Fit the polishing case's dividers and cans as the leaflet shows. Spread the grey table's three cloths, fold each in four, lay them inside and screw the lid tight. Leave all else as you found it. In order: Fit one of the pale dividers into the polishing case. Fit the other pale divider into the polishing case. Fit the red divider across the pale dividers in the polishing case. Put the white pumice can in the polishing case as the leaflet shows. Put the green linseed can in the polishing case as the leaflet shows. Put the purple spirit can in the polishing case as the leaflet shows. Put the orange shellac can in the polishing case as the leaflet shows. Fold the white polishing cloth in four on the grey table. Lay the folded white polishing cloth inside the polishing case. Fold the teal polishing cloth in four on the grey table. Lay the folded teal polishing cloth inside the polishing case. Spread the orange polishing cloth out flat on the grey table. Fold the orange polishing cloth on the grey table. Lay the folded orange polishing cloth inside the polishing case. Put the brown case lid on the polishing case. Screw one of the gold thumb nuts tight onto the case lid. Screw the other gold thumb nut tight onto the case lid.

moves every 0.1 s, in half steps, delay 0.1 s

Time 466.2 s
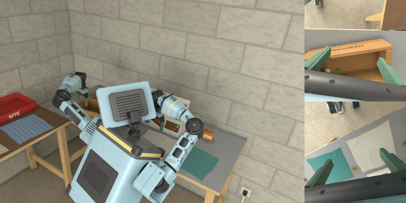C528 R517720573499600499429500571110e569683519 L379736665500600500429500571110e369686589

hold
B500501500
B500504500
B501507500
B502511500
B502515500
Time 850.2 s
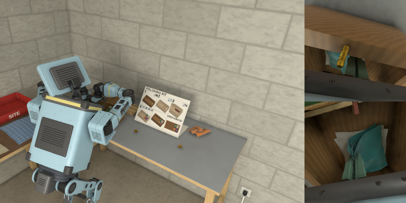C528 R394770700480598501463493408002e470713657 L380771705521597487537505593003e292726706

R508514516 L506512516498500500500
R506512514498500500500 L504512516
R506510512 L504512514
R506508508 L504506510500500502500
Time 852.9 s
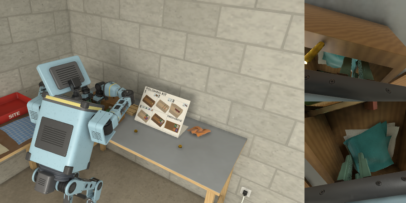C528 R396769706480598501462494408015e468713657 L382770711521597487537504593016e294725707

R502476506504500498500 L504476506504500498500
R502472504504500498500 L502472504504500498500
R502470502504500498503 L500470504504500498503
R502464502 L500466500e500476498
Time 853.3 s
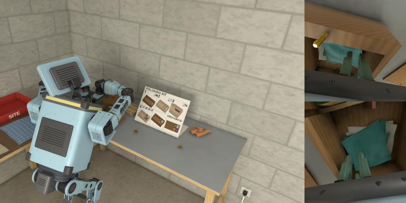C528 R397762707482598505462497407018e468709656 L382763712522597490537501593019e294723707

R500460498502500498507 L500460498502500500506
R496454492 L498454492
R494448488502500500507 L496448488500500500507
R494446486 L494444486
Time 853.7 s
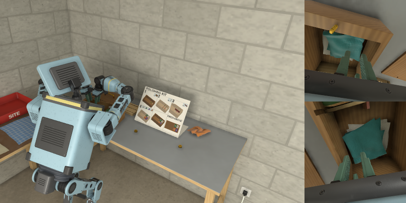C528 R396753705482598506462499407032e468704655 L382754711522597491537500593032e294717706

R494446486500500500506e496470490 L494444486500500500506
R494448486e492466490 L494448486
R494452488 L494454488
R496466492 L496466490
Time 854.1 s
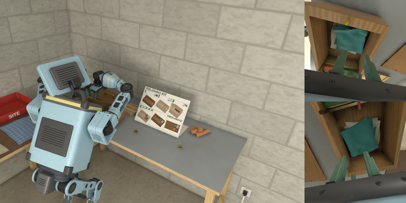C528 R395741702482598506462499407038e466698653 L380742708522597491537500593038e295712706

R498482494 L498480494
R500492498
L500498500500500500503
hold
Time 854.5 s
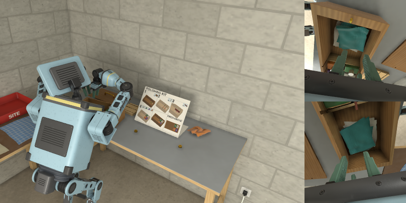C528 R395739702482598506462498407038e466697653 L380739707522597491537500593041e295711705

hold
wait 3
B499498500
B499495501
B498493501
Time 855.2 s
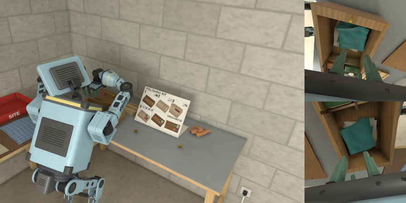C528 R395739701482598506463498407038e467697652 L380739706523597491537500593041e295711705

L502500500 B497491501
B497489501
B497487502
B496485502
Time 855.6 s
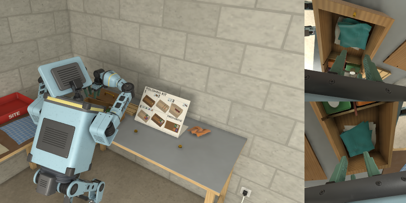C528 R399739698482598506463499407038e470697650 L384739703523597491537500593041e299711702

R500500500 B495483502
B494481502
B493479503
B493478503
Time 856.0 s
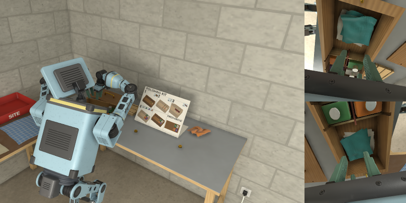C528 R405739693482598505464498407038e477697645 L390739698523597492536500593041e305711696

B493476503
B493474503
B492472503
B491470504
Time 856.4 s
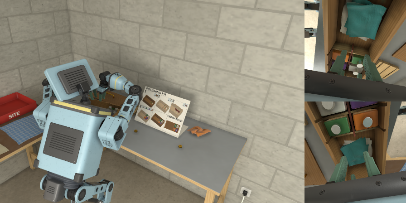C528 R413739686482598505464498407038e486697639 L398740691523597492535500594041e313711688

B491469504
B491468504
B490467504
B490465505
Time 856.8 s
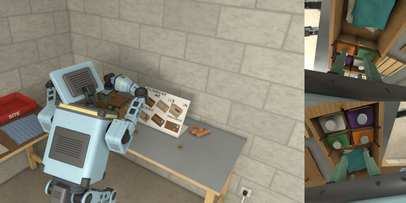C528 R424739678482598505466498406038e497697631 L409740683523597492534500594041e324711678

B490464505
B489463504
B489462504
B489462505
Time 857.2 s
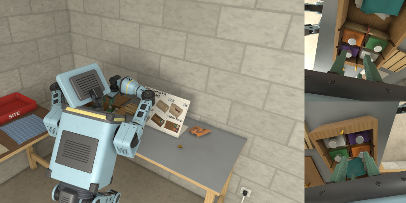C528 R436739668482598505467498406038e510697623 L421739673523597492533500594041e336711667

B489461505
B488461505
B488460505
B488460505
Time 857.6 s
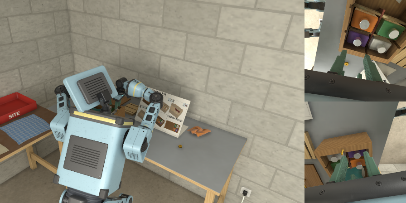C528 R449739658482598504468498405038e523697614 L434739662523597493531500595041e349711656

B489460505
B489460505
B488460505
B488461505
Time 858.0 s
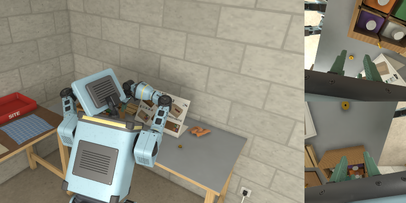C528 R463739649482598504470498405038e538697605 L448740652523597493530500595041e363711644

B489461505
B489462505
B489462505
B489463505
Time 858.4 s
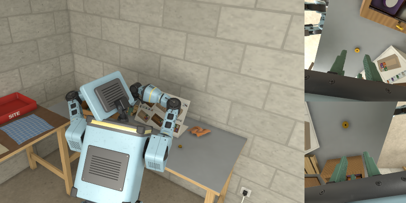C528 R476739639482598504471498404038e551697597 L461740643523597493528500596041e376711633

B490464504
B490465504
B490466504
B490467504
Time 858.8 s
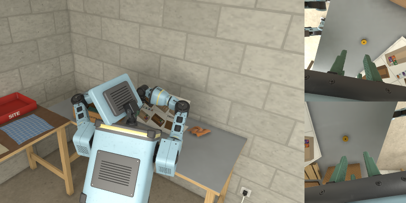C528 R488739631482598504473498404038e564697589 L473739634523597494527500596041e388711623

B491468504
B491470504
B491471504
B492473504
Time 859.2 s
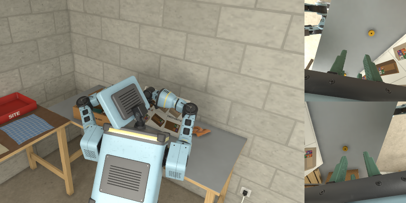C528 R499739623482598503474498403038e575697583 L484739626523597494526500597041e399711615

B493474503
B493476503
B494478503
B494480502
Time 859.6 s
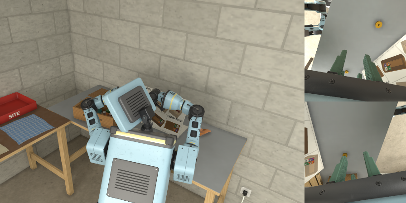C528 R507739618481598503475499403038e584697578 L492739621523597494525500597041e408711608

B494481502
B495483502
B496486502
B497488502
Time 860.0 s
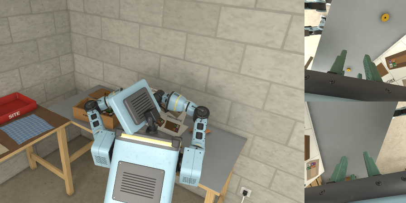C528 R514739614481598503475499403038e591697575 L498739617523597494524500597041e414711604

B497490501
B498492501
B498495501
B499497501
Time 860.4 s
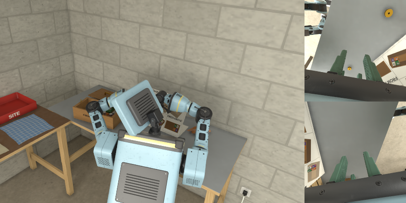C528 R516739612481598503476499403038e594697573 L501739615523597495524500597041e417711602

hold
hold
hold
R510502500
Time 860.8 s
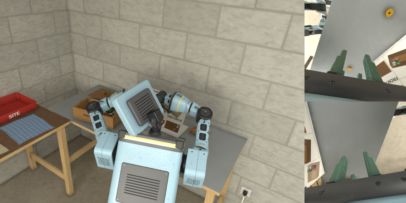C528 R516739612481598503476498403038e594697573 L501739615523597494524500597041e417711601

R524502499500502502503
R542504497502504502500
R558506498502506504500
R574508496502508504500e573512476
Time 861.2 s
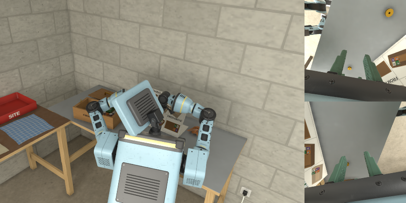C528 R525740612480598505473499404041e603698571 L501739615524597495524500597041e417711601

R586510496502508504500e579512468
R588510496502508504500e581516462
R588510496502508506500e575516460
R588510496502508506503
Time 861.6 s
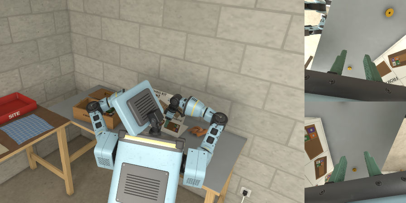C528 R544742611476597508467500406041e620701563 L501739615524597495524500597041e417711601

R590510496502508504500
R588510496502508504500
R586510498502510504500e557518450
R580510502502508504500
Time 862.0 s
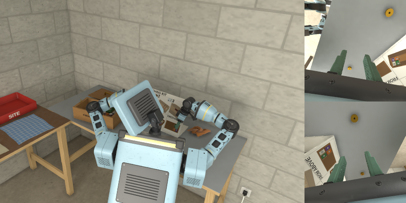C528 R564744610473596512460500408044e635707552 L501739615524597495524500597041e417711601

R572512508502508504500
R559516522502508504500
R547518531502506504500
R535520539502504506500
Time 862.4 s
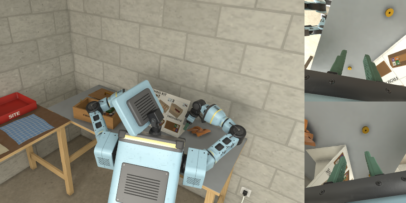C528 R577747614471594515456500410044e641711547 L501739615524597495524500597041e417711601

R527524545504504506500
R525524549504506504500e496508508
R525522549504506504500e494506510
R525520549504506504500
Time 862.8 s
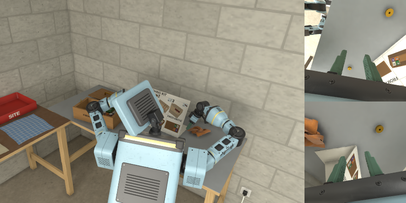C528 R583752625467593518452500412044e640714549 L501740615523597495524500597041e417711602

R525522549504504506500
R525524549504504506500
R525524549504506504500
R525522549504506504500
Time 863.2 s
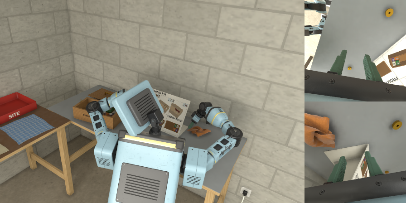C528 R589758635464591522449500414044e638719553 L501739615523597495524500597041e417711602

R525522547502504504500
R525522545502504504500
R521522543504504504500
R519516537504504504500
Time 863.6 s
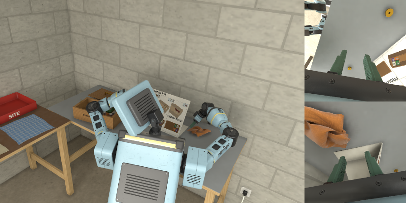C528 R594763645462589524446500416044e634723557 L501739615523597495524500597041e417711602

R513512526502504504500e488502512
R508506516
R504502508
hold
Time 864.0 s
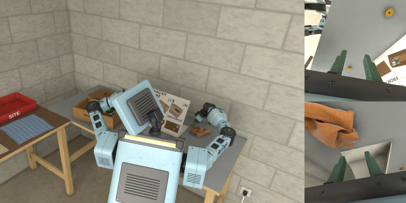C528 R596764650460588526445499416044e632723560 L501740615523597494524500597041e417711601

R500500500
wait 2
R500504502
R498510504
R494518506
